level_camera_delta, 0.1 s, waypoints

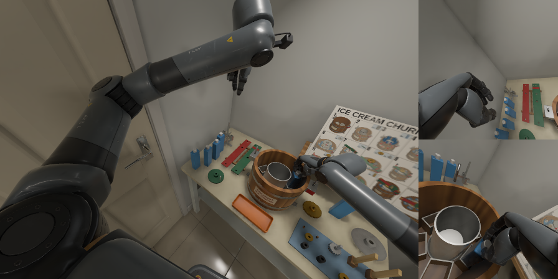R 425 561 384, -3 100 0, 1 0 100, 13, tips 16 31 124, 25 62 125, 6 61 124, -14 42 56. L 104 200 486, 0 100 2, 0 2 -100, 17, tips 16 -30 123, 25 -64 125, 6 -64 124, -13 -40 67. Base. Camera 742, 0 67 74, 100 0 0

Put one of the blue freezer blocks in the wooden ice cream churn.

R500500499500500500506t500497500i500504500m500504500r500499500 L500499500500500500501t500500500i500500500m500500501r500500501 B500500500
